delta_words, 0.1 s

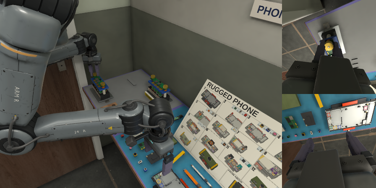R 46 571 389, 0 100 0, 51 0 -86, 94. L -281 585 983, 0 100 0, 100 0 0, 24. Base. Camera 1497, -1 60 80, 100 2 0

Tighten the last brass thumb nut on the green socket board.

R right 0 L tipaway 0 open 15 B500500500
